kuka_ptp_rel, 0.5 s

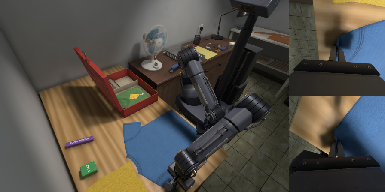R joints -41 53 20 101 -36 51 39, 290 141 14, 0 0 -100, 71 -70 0, 5. L joints -5 50 -7 72 -17 60 8, 586 218 15, 0 0 -100, 0 -100 0, 6. Torso joints 421. Base. Camera 887 339 802, -46 -59 -66, -80 60 2

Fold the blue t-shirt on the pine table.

R: PTP_REL {A1 0.78, A2 -0.35, A3 -0.10, A4 0.30, A5 -0.09, A6 -0.17, A7 -0.72}
R: GRIP(0.4)
L: PTP_REL {A1 -0.43, A2 0.10, A3 0.05, A4 0.11, A5 0.04, A6 -0.11, A7 0.48}
L: GRIP(0.9)
